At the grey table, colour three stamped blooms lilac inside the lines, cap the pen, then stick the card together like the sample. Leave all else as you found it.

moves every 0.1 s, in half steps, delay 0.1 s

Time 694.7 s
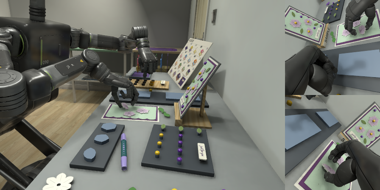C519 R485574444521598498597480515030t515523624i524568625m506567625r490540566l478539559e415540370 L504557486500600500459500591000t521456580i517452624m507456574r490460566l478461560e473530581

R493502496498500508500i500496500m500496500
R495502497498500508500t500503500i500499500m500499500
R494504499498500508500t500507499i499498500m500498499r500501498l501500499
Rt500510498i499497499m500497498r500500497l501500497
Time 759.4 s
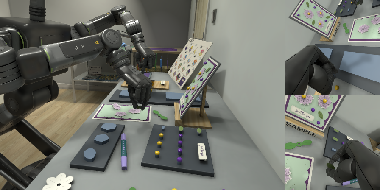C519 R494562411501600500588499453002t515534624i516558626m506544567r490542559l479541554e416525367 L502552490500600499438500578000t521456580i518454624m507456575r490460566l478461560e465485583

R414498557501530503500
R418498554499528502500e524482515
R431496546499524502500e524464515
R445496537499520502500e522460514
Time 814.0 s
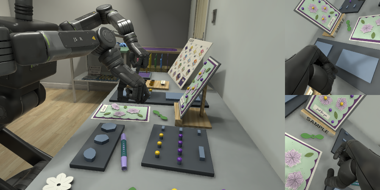C519 R497562408496600501598504480010t517529607i518566608m506543574r490540566l479539559e423513351 L496552491500600499426500568000t521456580i518454624m507456575r490460566l478461560e444485577

R589498424498508495500t499495499i500498499r500500499
R589498424498508495500i500499500r500499500e522502518
R588500426499508497500t500501500i500499500r500499500e527500523
R575500438499508497500t500501500i500498500r500500499e528502524
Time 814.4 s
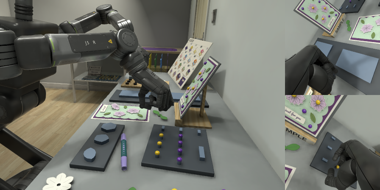C519 R515562392498600500597502475012t517526606i518564608m506543574r490540566l479539559e426514354 L496552491500600500426500568000t521456580i518454624m507456575r490460566l478461560e444485577

R562502449500506496500t500499500i500499500r500501500e527506523
R546500463498504495500t500503500i500499500
R530498477t501502499i501498499m500500499r500500499
R513500489t501500500i500499500m500501500r500499500
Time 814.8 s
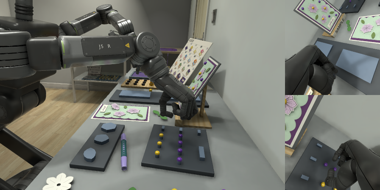C519 R527563382500600500596500471009t517529606i518563608m506543574r490540566l479539559e431515358 L496552491500600499426500568000t521456580i518454624m507456575r490460566l478461560e444485577

R504498497t500499500m500500501r500500501
Rt500502499i500498499m500500499r500500499l500500499
Rt500503500i500501500m500500501r500501500l500499500
Rt500501500
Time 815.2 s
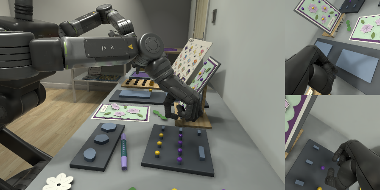C519 R529563381500600500596500471007t517530606i518561607m506543573r490540566l479539559e431515358 L496552491500600499426500568000t521456580i518454624m507456575r490460566l478461560e444485577

R497498501500502500500t500500501m500500501r500500501l500500501
hold
R499502502
R499508502
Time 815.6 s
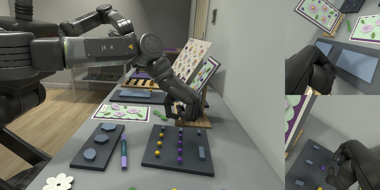C519 R529563381500600500595500470007t517531607i518563608m506543574r490540566l478539560e431515358 L496552491500600499426500568000t521456580i518454624m507456575r490460566l478461560e444485577

R497520501
R497532501
R497538501
R497538501
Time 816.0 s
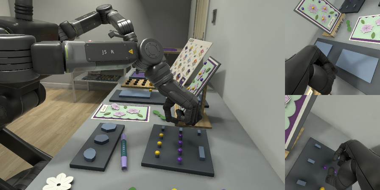C519 R529569381500600500595500470007t517531607i518563608m506543574r490540566l478539560e431518358 L496552491500600499426500568000t521456580i518454624m507456575r490460566l478461560e444485577

R497532501
R497522501
R498514499
hold
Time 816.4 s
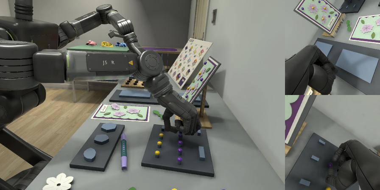C519 R528575381500600500595500470007t517531607i518563608m506543574r490540566l478539560e431521358 L496552491500600499426500568000t521456580i518454624m507456575r490460566l478461560e444485577

R500502500
R499498502t500501500i500499500
Rt500505500i500495500
hold
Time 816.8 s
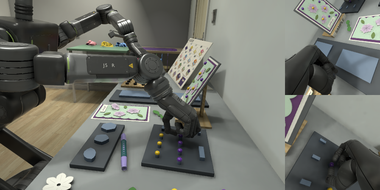C519 R529575381500600500595500470007t517531607i518563608m506543574r490540566l478539560e431521359 L496552491500600499426500568000t521456580i518454624m507456575r490460566l478461560e444485577

Ri500495500
Ri501495500
Rt500501500i500499500
Rt500501500
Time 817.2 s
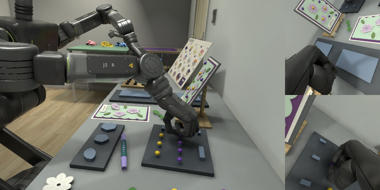C519 R529575381500600500595500470000t517536607i518558608m506543574r490540566l478539560e431521359 L496552491500600499426500568000t521456580i518454624m507456575r490460566l478461560e444485577

Rt500499499i500498499
Rt501501498i501495498m500500498r500500498l501500498
Rt500502497i501494497m500500497r500500497
Rt500502498m500500497l501500497
Rt500504498i501493497m500500497r500500497
Rm500500497r500500497l500500497
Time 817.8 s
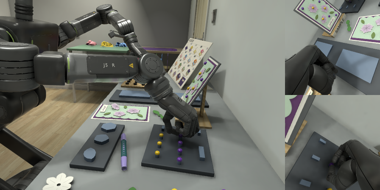C519 R529575381500600500595500470000t518535605i518557608m506543571r490540563l479539557e431521359 L496552491500600499426500568000t521456580i518454624m507456575r490460566l478461560e444485577

Rt501505498m500500497r500500497
Rm500500497r500500497l500500498
Rm500500497r500500497l501501498
Rm500500497l501501498
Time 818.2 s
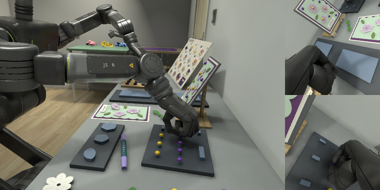C519 R529575381500600500595500470000t518536606i518557608m506544567r490540560l479540554e431521359 L496552491500600499426500568000t521456580i518454624m507456575r490460566l478461560e444485577

Rm500500497r500501498l500501498
Ri502493496r500501498l500501498
hold
Rm500501498r499501499l500501499
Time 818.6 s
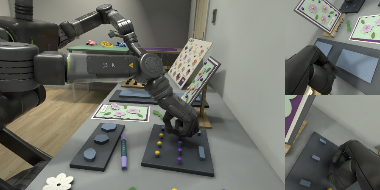C519 R529575381500600500595500470000t518536606i519557608m506544564r491541557l479541552e431521358 L496552491500600499426500568000t521456580i518454624m507456575r490460566l478461560e444485577

hold
hold
R496496503m500501500r500502499
R496494503
R496486503
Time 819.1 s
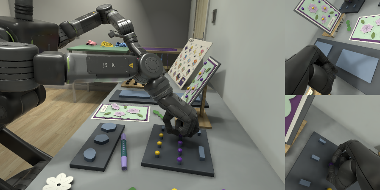C519 R529575381500600500595500470001t518535606i520557608m506545563r490542556l478542551e431521358 L496552491500600499426500568000t521456580i518454624m507456575r490460566l478461560e444485577

R497478501
R492470507500498500500
R484466514500496500500e495480493
R472462528500494500500
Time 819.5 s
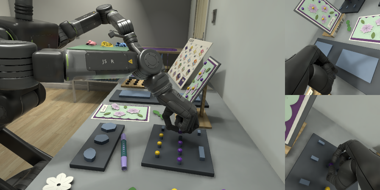C519 R528571382500600500596500471001t518535606i520557608m506545563r490543556l478542551e430518357 L496552491500600499426500568000t521456580i518454624m507456575r490460566l478461560e444485577

R460464542500492500500
R445468559500486500500
R436476571500484500500
R435482581500482500500
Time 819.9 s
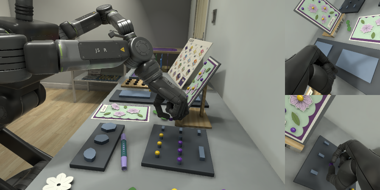C519 R517564393501600500598499479001t518535606i520557608m506545563r490543556l478542551e426516354 L495552491500600499427500568000t521456580i518454624m507456575r490460566l478461560e444485577

R438486589499480502500e496490498
R444490595501478503500e506490505
R449494602502476501500e517492515
R459504605502474501500e525500522
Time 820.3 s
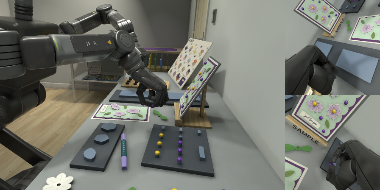C519 R507562409500600500600500492001t518535606i520557608m506545563r490543556l478542551e427514355 L495552491500600499426500568000t521456580i518454624m507456575r490460566l478461560e444485577

R470508606500474500500
R482514604500474500500
R494516598500476500500
R504516583500478500500
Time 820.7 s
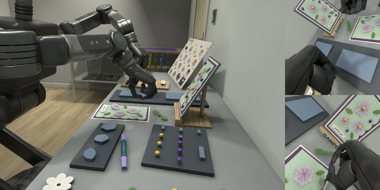C519 R502565431500600500599500510001t518535606i520557608m506545563r490543556l478542551e435515362 L496552491500600499426500568000t521456580i518454624m507456575r490460566l478461560e444485577

R508516567500482500500e534506543
R506512546500488500500e523502530
R504506527502494501500
R501502512
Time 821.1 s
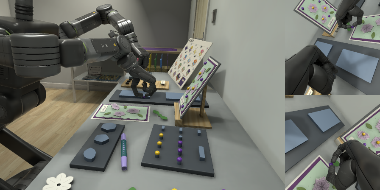C519 R503568443500600499598500521001t518535606i520557608m506545563r490543556l478542551e440516369 L496552491500600499426500568000t521456580i518454624m507456575r490460566l478461560e444485577

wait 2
R498498499
hold
R498502499
R498508499
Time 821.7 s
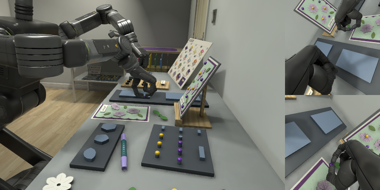C519 R504568444500600500598500522001t518535606i520557608m506545563r490543556l478542551e440517369 L496552491500600499426500568000t521456580i518454624m507456575r490460566l478461560e444485577

R501520498
R501534498t502506497i500494497
R501540498
R500538500
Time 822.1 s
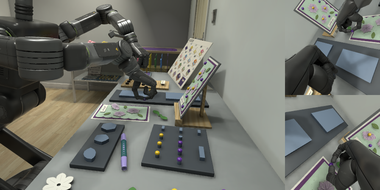C519 R504574444499600500598501522001t518535606i519557608m506545563r490543556l478542551e440520370 L496552491500600499426500568000t521456580i518454624m507456575r490460566l478461560e444485577

R500528500t501505497i501495497
R497522501t500503498i500497498
R498512499t500502499m500499502r500499501l500500501
R496508498r500499502l500499502
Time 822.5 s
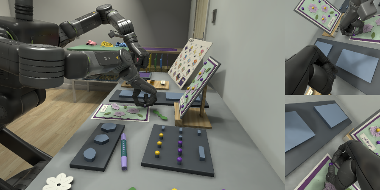C519 R504580444500600500598500522001t519535606i518557608m506545563r490543556l478542551e440523370 L496552491500600499426500568000t521456580i518454624m507456575r490460566l478461560e444485577

Rt500503499m500499503
Rm500500501
R498502499t500504498i501496499l501500500
Rt500505498m500501498r500501499l501501499
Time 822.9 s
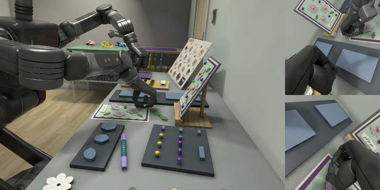C519 R504580444500600500598500522001t519535606i519557608m506544565r490542558l478541553e440524370 L496552491500600499426501568000t521456580i518454624m507456575r490460566l478461560e444485577

Rt500506497i501495498r500501498l500501498
Rt500507497i501494498
Rm500500499
hold
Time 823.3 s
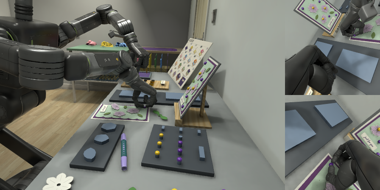C519 R504580444500600500598500522001t519534606i519556608m506545563r490543556l478542551e440524370 L495552491500600499426500568000t521456580i518454624m507456575r490460566l478461560e444485577

hold
R496500498t500505498i500496498
Rt500502499i500499499
Rt500499500i500501500
R498498499t500498500
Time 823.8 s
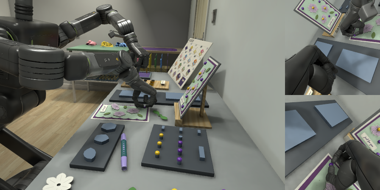C519 R504580444500600500598500522001t519534606i519556608m506545563r490543556l478542551e440523370 L496552491500600499426500568000t521456580i518454624m507456575r490460566l478461560e444485577

R498498499t500497500i500502500
Rt500497500i500503500
Ri500505500m500500502r500499501l500499501
Rt499500500i499504500m500499506r500498504l500500503
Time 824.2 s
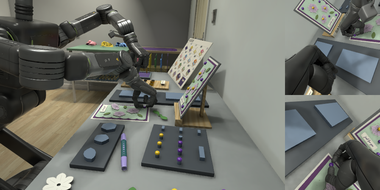C519 R504580444500600500598500522006t519531606i519560608m506545563r490543556l478542551e440523370 L496552491500600499426500568000t521456580i518454624m507456575r490460566l478461560e444485577

Ri499502500r500499504l501498505
Rm500500506r500499507l500499503
Rm500500506l501498504
Rm500499504r500499505l501499504
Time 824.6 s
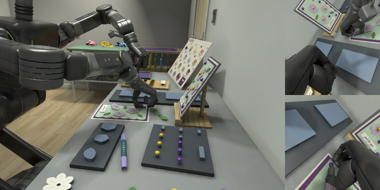C519 R504580444500600500598500522006t518532606i518562608m507544571r490541563l478540556e440523370 L496552491500600499426500568000t521456580i518454624m507456575r490460566l478461560e444485577

Rm500499503r500500502l501499503
R496496498r500500502l500500502
R496494498
R496484498
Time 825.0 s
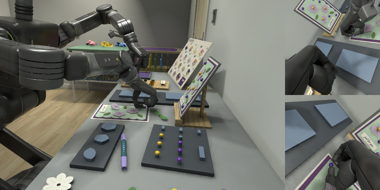C519 R504580444500600500598500522005t518532606i518562608m507543574r490540566l479539559e440523370 L496552491500600499426500568000t521456580i518454624m507456575r490460566l478461560e444485577

R497476496e501482498
R502466488500502500500
R507458474500504500500t500499500i500501500
R512454455500510500500
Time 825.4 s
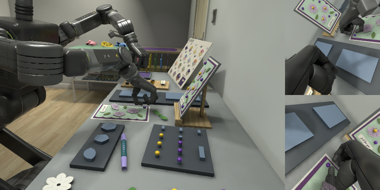C519 R504575442500600500598500521005t518532606i518562608m507543574r490540566l478539559e440519368 L496552491500600499426500568000t521456580i518454624m507456575r490460566l478461560e444485577

R518454435501514498500
R524460415500516500500
R528464402500520500500e470482466
R531470397498522499500e471482469
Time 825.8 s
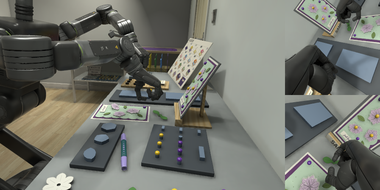C519 R509567428500600500599500511007t518531606i518563608m507543574r490540566l478539559e434516362 L495552491500600499426501568000t521456580i518454624m507456575r490460566l478461560e444485577

R530476394498522499500e474488473
R530482394500522500500e476496476
R532484395500522500500e479498480
R531488397500522500500e483498485
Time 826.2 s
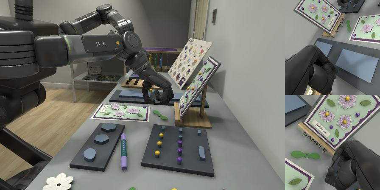C519 R516562407500600500600500495007t518531606i518563608m507543574r490540566l478539559e429514356 L496552491500600499426500568000t521456580i518454624m507456575r490460566l478461560e444485577

R529494396500522500500e489500490
R530498398498522499500e490502493
R529500400498520499500e496504495
R524504415498518499500e500506500
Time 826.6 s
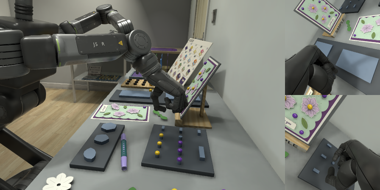C519 R523562383500600500598500479007t518531606i518563608m507543574r490540566l478539559e427514354 L495552491500600499426500568000t521456580i518454624m507456575r490460566l478461560e444485577

R520504431500514500500e504506502
R514500455501510498500e501502503
R508502472498506499500
R502496488498504499500
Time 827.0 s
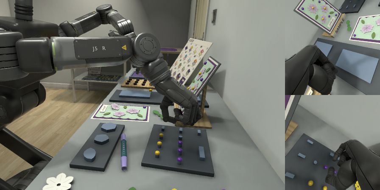C519 R526563373500600501596500471007t518531606i518563608m507543574r490540566l478539559e427515355 L496552491500600500426500568000t521456580i518454624m507456575r490460566l478461560e444485577

hold
hold
R499498502
hold
R499502502
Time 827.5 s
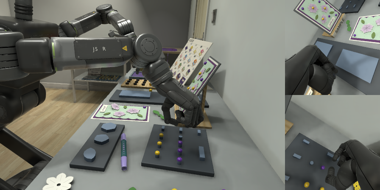C519 R527563372500600500595500470007t518531606i518563608m507543574r490540566l478539559e427515355 L496552491500600500426500568000t521456580i518454624m507456575r490460566l478461560e444485577

R497506501
R497518501
R497530501
R497538501
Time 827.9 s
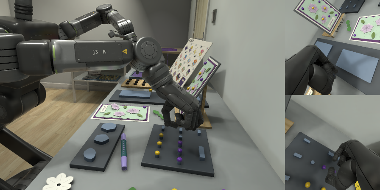C519 R526568372500600500595500470007t518531606i518563608m507543574r490540566l478539559e427517355 L495552491500600499426500568000t521456580i518454624m507456575r490460566l478461560e444485577

R500538500
R500532500
R499524502
R497514501
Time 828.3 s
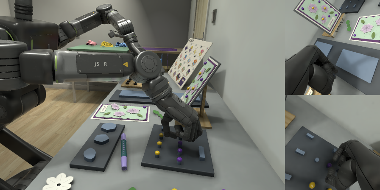C519 R527574372500600500595500470007t518531606i518563608m507543574r490540566l478539559e427520355 L496552491500600500426500568000t521456580i518454624m507456575r490460566l478461560e444485577

R497508501
hold
hold
Rt500502500i500497500
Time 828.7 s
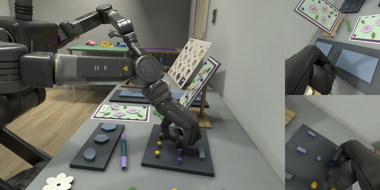C519 R527575372500600500595500470007t518531606i518563608m507543574r490540566l478539559e427521355 L496552491500600499426500568000t521456580i518454624m507456575r490460566l478461560e444485577

Rt500505500i501495500
hold
Ri501495500
Ri500495500
R497498501t500501500i500500499
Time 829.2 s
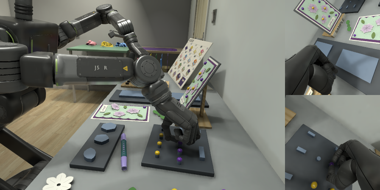C519 R527575372500600500595500470000t518536606i519558608m507543574r490540566l478539559e427521355 L496552491500600499426500568000t521456580i518454624m507456575r490460566l478461560e444485577

Rt500498500i500498499
Rt500500498i501496497m500500499r500500498l501500499
Rt500502498i501493497m500500497r500500497l501500497
Rt500504498
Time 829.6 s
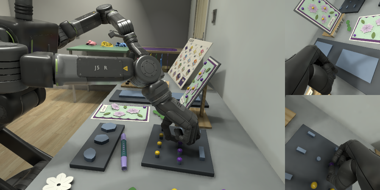C519 R527575372500600500595500470000t518535606i519557607m507543573r490541565l479539558e427521355 L496552491500600500426500568000t521456580i518454624m507456575r490460566l478461560e444485577

Rt501506498i501494498m500500497r500500497
Ri501494497m500500497r500500497l501500498
Rm500500497l501500498
Rm500500497r500500497l500500498
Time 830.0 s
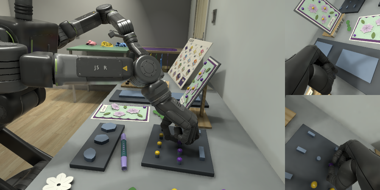C519 R526575372500600500595500470000t518535606i519556608m507543569r491540561l480539555e427521355 L495552491500600499426500568000t521456580i518454624m507456575r490460566l478461560e444485577

Rm500500497l500500498
Rm500500497r499500497l500500498
hold
Rm500501497r500501498l500501498
hold
